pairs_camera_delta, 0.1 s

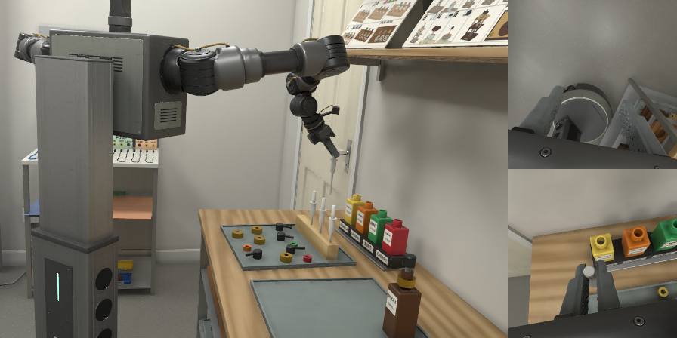R 283 -54 1677, 56 75 35, 27 23 -93, 11. L -650 -123 1959, -7 97 23, 96 0 29, 68. Base. Camera 598, 7 -97 -22

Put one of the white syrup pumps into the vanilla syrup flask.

R: position x=+61 y=-7 z=+5 rotation rx=-0.7 ry=+9.4 rz=+1.9 grip=-10 | L: position x=+1 y=+0 z=+0 rotation rx=-0.1 ry=-0.1 rz=-0.1 | base forward=+0 left=+0 turn_left=+0.0
